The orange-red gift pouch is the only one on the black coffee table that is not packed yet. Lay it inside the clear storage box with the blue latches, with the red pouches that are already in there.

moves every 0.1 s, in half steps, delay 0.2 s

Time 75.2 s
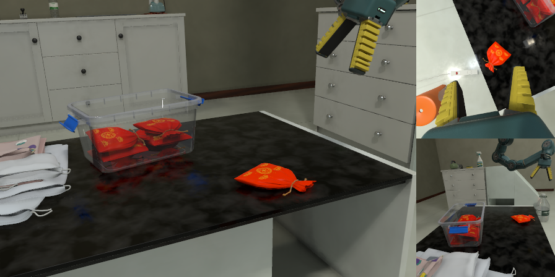C518 R560526436458591506477483596092e594500501

hold
R495508504
R489518509499500502500
R475538522497498505500
R463560532494498505500
R453576543493498507500
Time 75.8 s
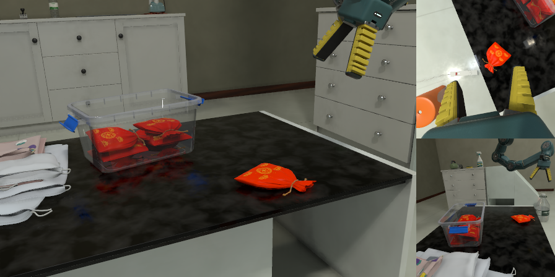C518 R558530437457590504477484596092e594502504

R450580543491498509500
R451584542490496508500e502510567
R454586538490496508500
R455588537489496509500
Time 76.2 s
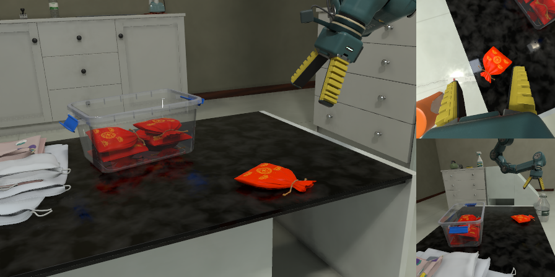C518 R548547447453588499476488596092e594506518

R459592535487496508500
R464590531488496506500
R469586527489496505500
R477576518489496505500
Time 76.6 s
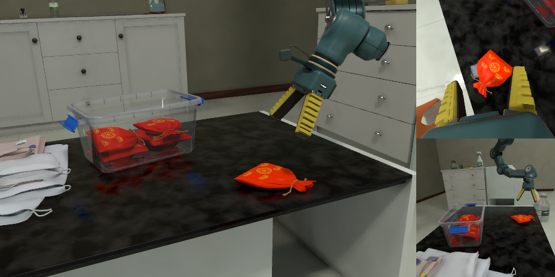C518 R540564453449586492474494596092e595508526

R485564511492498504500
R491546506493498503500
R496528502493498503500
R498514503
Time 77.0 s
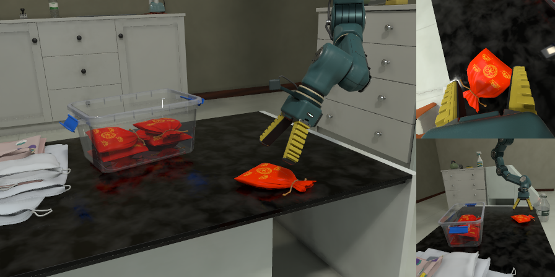C518 R535580457447583486472499596092e598511529

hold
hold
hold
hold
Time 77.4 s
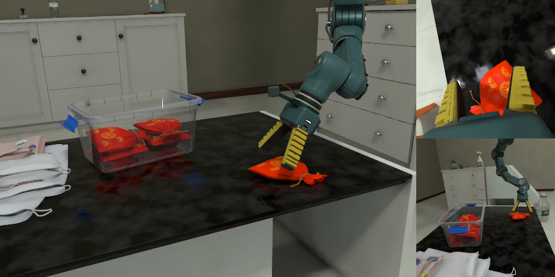C518 R535582458446583484472500596092e598511530

R511502512
R522502525501500498500
R533504540
R536504542501500498500
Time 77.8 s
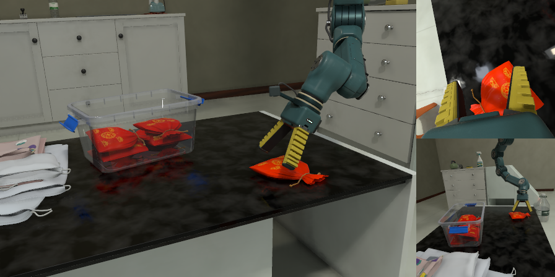C518 R537582460446583484472500596092e598511533

R529504535
R517502521
R507502507
hold
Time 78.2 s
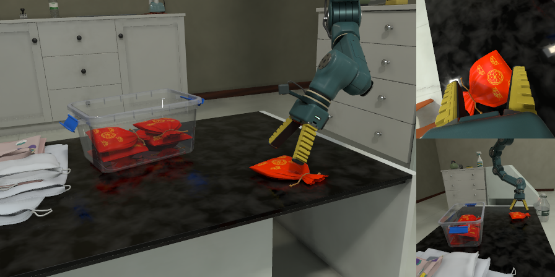C518 R543583467447583485472500596092e598509540

R500500500
hold
R499502502
R496514502
R493528503
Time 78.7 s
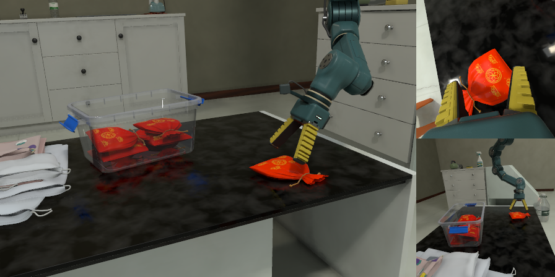C518 R543583468447583485472500596092e598508541

R493540503501500498500
R496542502
R497532500
R499520502
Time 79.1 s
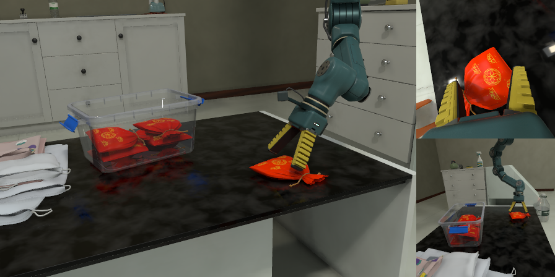C518 R542590468448584485472500596092e599511538

R500510500
hold
hold
R500502503500500500490
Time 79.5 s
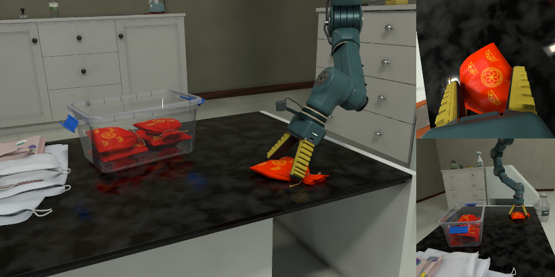C518 R542593468447584485472500596092e599511537

R502502501500500500490
R502502501500500500490
R500504503500500500490
R499504504500500500490
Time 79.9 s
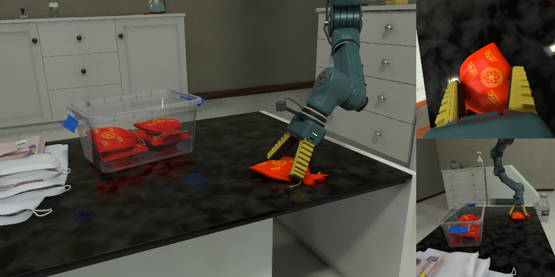C518 R542593468447584484472500596087e599511537

R499504504501500498490
R502506501501500498490
R502506501500500500490
R502508504500500500490
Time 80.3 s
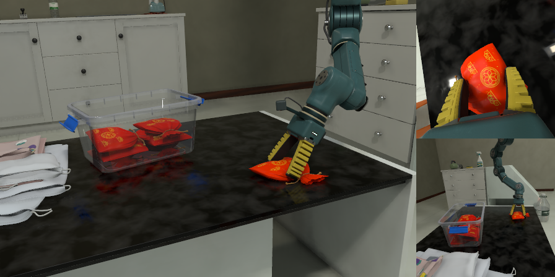C518 R542593468448584484472500596071e599511537

R501508506501500498490
R501508506501500498490
R500508507500502500490
R499510509502500501490
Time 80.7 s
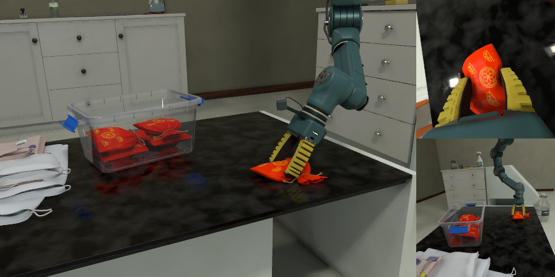C518 R542592467448584484471501596058e599511538

R500510507503500500490
R501510506501500498490
R501510506501500498490
R501510508501502498490
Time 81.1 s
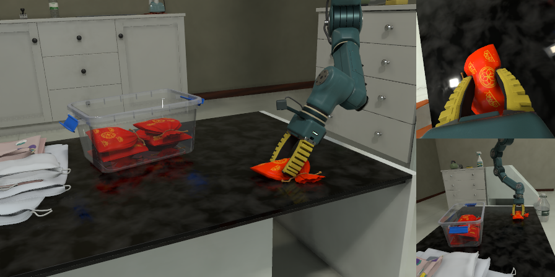C518 R542592468447583484472500596043e599511538

R501510508503502500490
R501510508503500500490
R501508508503500500490
R500508510503500500490
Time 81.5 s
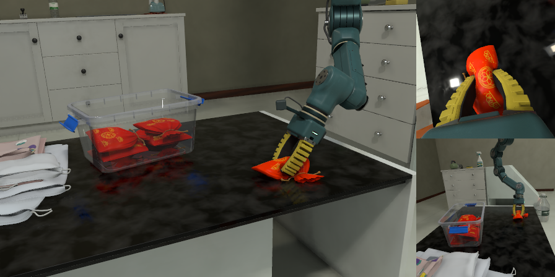C518 R542592467447584484472501596026e599511537

R501508508503500500490
hold
R500508507500500500495
hold
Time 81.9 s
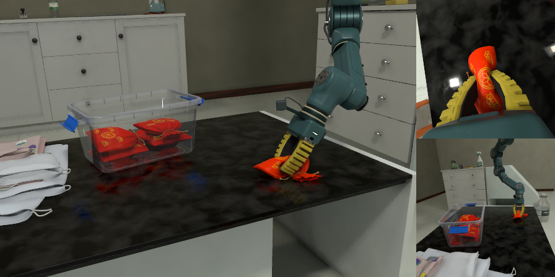C518 R542593467448584484472500596014e599511537

hold
hold
hold
R501504506503502500496
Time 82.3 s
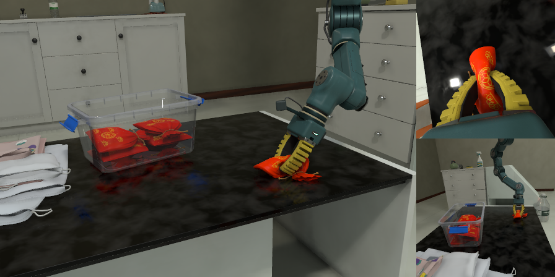C518 R542593467447583483471501596011e599511538

R501496506503502500508
R499482504
R497458505
R492436504
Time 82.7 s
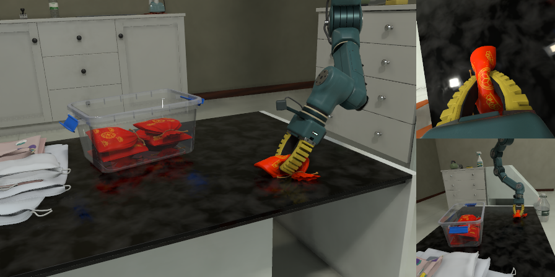C518 R542592468448584485472500596012e599511538

R481416509499504502500e512486521
R469406517500510503500
R457408523500512503500
R446412528499512504500
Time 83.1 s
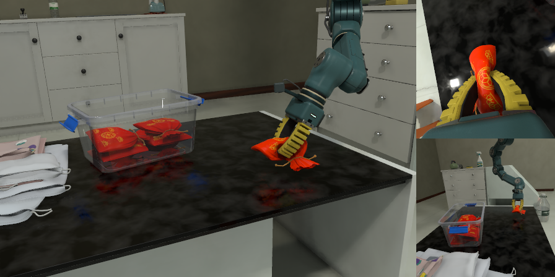C518 R539577470447583485474501597012e602507542

R436420536499512504500
R429428538499512504500
R426436539502512504500
R429442538502512504500
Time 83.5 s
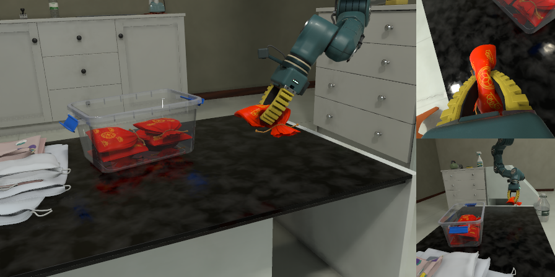C518 R528559477444582489482501598012e608504538

R445456530
R465470519500506503500
R483486510500504503500
hold
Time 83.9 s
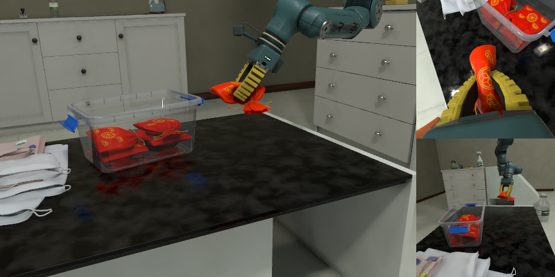C518 R515548484443582493488500599012e608504531

hold
hold
hold
hold
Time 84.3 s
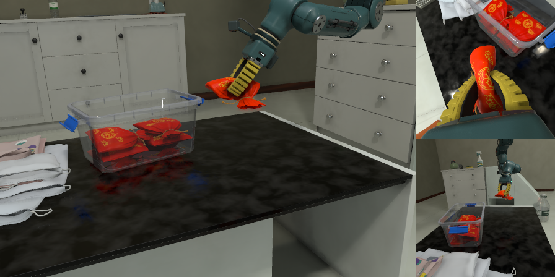C518 R514547485442581494489500599012e608505530

hold
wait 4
R488494506
R472486515500502500500
R448474525500506503500
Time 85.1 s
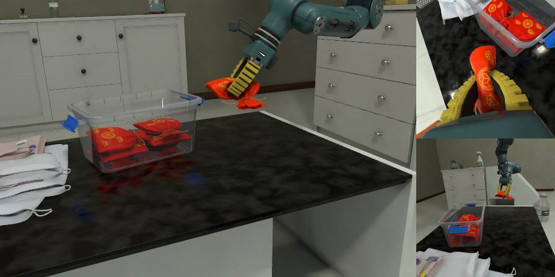C518 R513547485442581494489500599012e608505530

R429466536500508503500
R417466542500508503500
R412470546500508503500
R410478549500508503500
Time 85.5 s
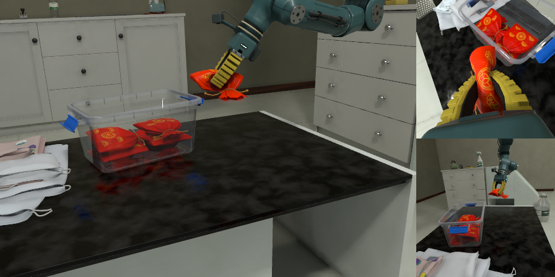C518 R501542491441580496493500600012e605505524

R408484548500510503500
R406490547500510503500
R405496548500508503500
R408504548500508503500
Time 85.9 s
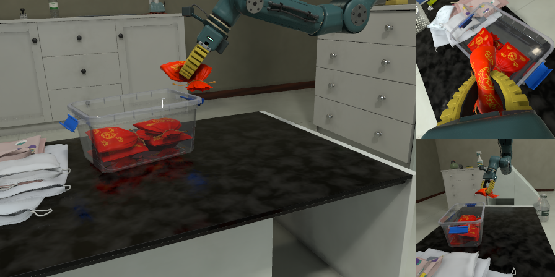C518 R482538502439580500500500600012e592506515

R411518547500508503500
R424542539500506503500
R438566532
R462580520
